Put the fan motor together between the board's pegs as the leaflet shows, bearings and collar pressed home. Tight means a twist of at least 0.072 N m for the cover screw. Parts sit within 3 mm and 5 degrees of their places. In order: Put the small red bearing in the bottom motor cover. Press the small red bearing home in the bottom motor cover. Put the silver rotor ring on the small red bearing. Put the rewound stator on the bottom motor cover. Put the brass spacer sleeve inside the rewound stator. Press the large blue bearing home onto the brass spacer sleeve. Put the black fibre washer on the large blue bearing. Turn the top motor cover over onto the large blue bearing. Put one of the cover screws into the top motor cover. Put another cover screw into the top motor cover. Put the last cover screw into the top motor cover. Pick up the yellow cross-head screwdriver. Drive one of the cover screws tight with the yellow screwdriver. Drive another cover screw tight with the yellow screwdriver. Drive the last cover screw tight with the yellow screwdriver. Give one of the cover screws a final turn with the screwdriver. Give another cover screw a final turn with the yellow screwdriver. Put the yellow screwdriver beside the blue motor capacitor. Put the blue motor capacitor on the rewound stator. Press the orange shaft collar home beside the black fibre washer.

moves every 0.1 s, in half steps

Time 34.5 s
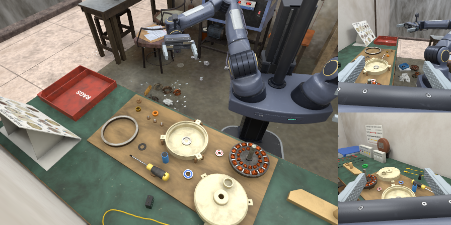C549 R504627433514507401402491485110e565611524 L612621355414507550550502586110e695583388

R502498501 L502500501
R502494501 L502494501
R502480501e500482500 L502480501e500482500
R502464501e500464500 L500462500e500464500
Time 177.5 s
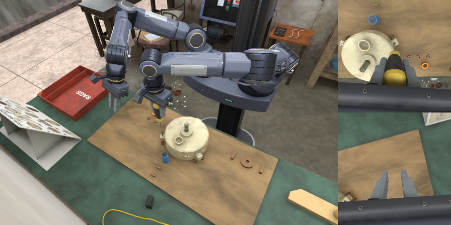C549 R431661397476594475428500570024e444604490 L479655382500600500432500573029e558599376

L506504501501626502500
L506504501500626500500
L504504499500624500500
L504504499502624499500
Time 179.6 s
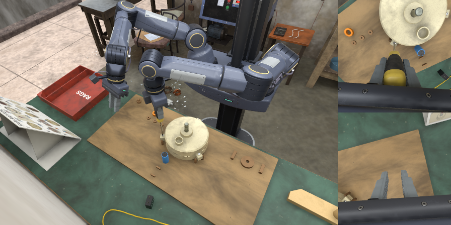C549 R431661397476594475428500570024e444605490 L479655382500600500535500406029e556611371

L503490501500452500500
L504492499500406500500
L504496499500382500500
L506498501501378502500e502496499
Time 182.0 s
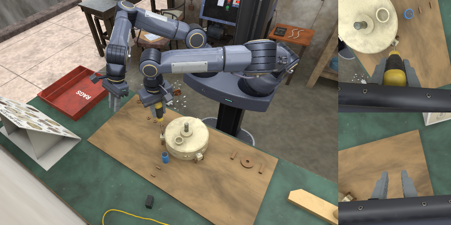C549 R431661397476594475428500570024e444604490 L479655382500600500411500454029e558594379

L503510501500544500500
L504506502500594500500
L504504502501618502500
L506506501501626502500
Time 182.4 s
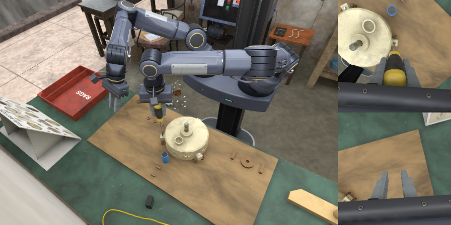C549 R431661397476594475428500570024e444604490 L479656382500600500401500517029e558597377

L504504499502624499500
L503504501502624499500
L506504501500624500500
L506504501501626502500
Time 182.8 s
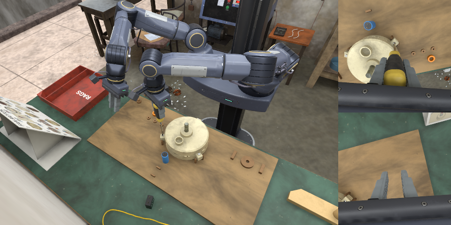C549 R431661397476594475428500570024e444604490 L480656383500600499450501586029e558600375

L504504499503624501500
L504504499502626499500
L504504499500624500500
L504506499500626500500
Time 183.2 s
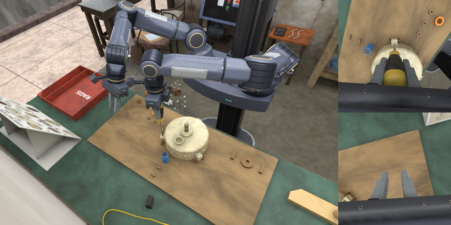C549 R431661397476594475428500570024e444604490 L480656382500600500536500593029e558603373

L503506498500624500500
L503506498500624500500e496526491
L503506498500626500500
L503504498500626500500
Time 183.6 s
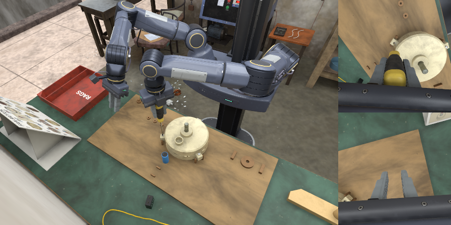C549 R431661397476594475428500570024e444605490 L480656382500600500595500531029e557607372

L502506499500624500500
L502506499500622500500
L502506499500624500500
L502504499500626500500
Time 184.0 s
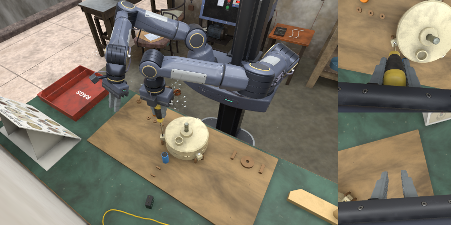C549 R431661397476594475428500570024e444605490 L480656382500600500585500448029e556609371

L502506499500626500500
L502506499500618500500
L503504501500574500500
hold
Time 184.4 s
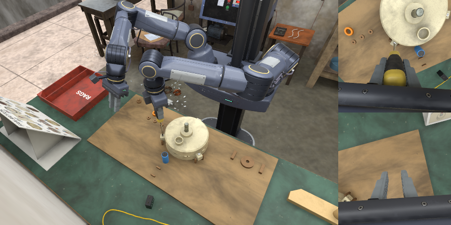C549 R431661397476594475428500570024e444605490 L479656382500600500535500406029e556611371

L503504501500506500500
hold
hold
L503498501
L503492501500492500500
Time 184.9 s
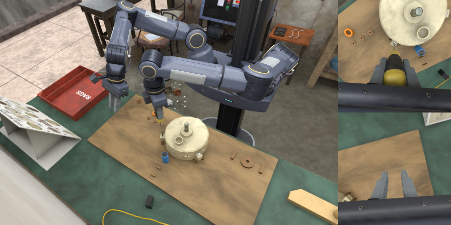C549 R431661397476594475428500570024e444605490 L479656382500600500534500406029e556611371

L504490499500452500500e498500501
L504492499500408500500
L504496499500382500500
L504496502498376501500
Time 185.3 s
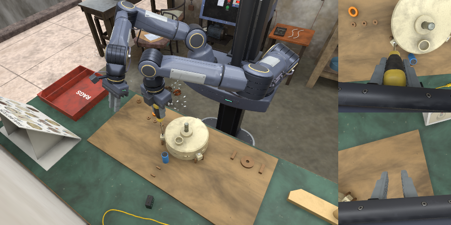C549 R431661397476594475428500570024e444604490 L480655382501600500578500438029e556610371

L504498502498378501500
L506498501501380502500
L506498501501378502500
L506498501500374500500
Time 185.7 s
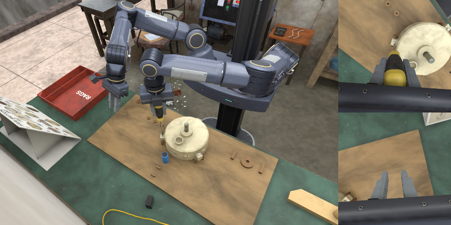C549 R431661397476594475428500570024e444604490 L480655382500600500598500521029e557607372

L502498503500378500500e498494504
L503498501500376500500
L503498501500376500500
L504498502498378501500
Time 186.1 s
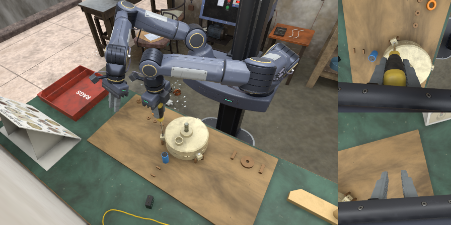C549 R431661397476594475428500570024e444604490 L480655382500600500546499589029e557605373

L502498503498376501500
L502498503500378500500
L501496502500378500500
L503498501500376500500
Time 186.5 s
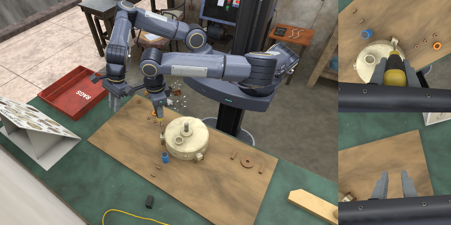C549 R431661397476594475428500570024e444604490 L480655382500600500470500596029e558601375

L503498501500378500500
L503498501500378500500
L500498500500380500500
L502498499498376501500e498490508
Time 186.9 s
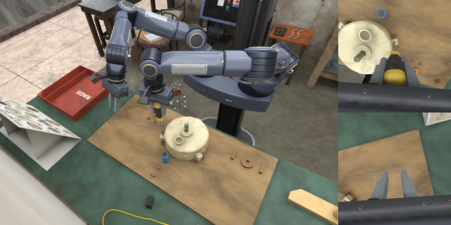C549 R431661397476594475428500570024e444604490 L479655382500600500404500528029e558597377

L503498501498376501500
L503498501500384500500
L503504501500428500500
L503510501500480500500
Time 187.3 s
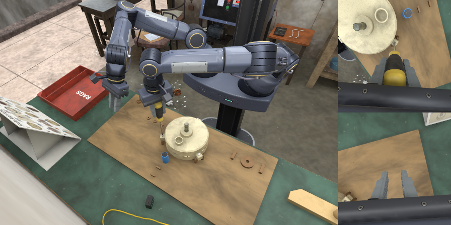C549 R431661397476594475428500570024e444604490 L479655382500600500409500458029e558595379

L504510502500544500500
L503506501500594500500
L503506501502618499500
L504506499503624501500
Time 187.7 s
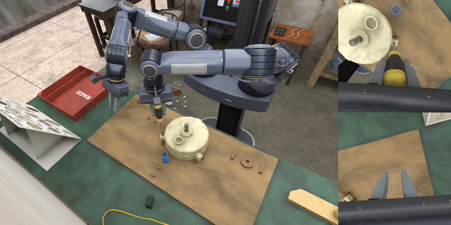C549 R431661397476594475428500570024e444604490 L479656382500600499400500495029e557597377

L506506501501626502500
L506506501501628502500
L506506501500624500500
L504506499500624500500
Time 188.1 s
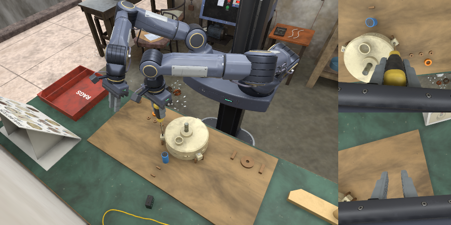C549 R431661397476594475428500570024e444605490 L480656382500600500440500580029e558600375

L504506499500626500500
L504506499502626499500
L504506499500626500500
L504506499500626500500e497528488
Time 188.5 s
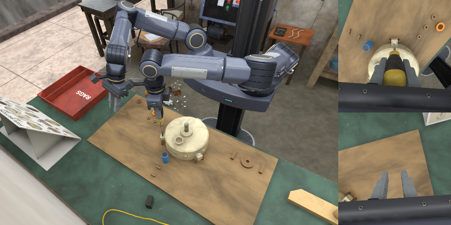C549 R431661397476594475428500570024e444605490 L480656382500600500524500597029e558603373

L503506498500626500500
L503506498502624499500
L503506498502626499500
L502506499500626500500
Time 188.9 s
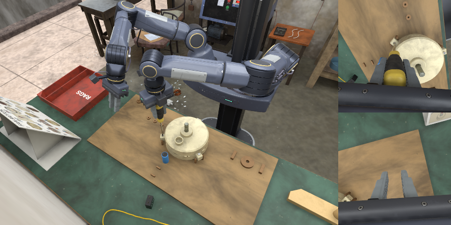C549 R431661397476594475428500570024e444605490 L480656382500600500590500543029e557607372

L502506499500626500500
L502506499500624500500
L502506499500626500500
L502506499500624500500
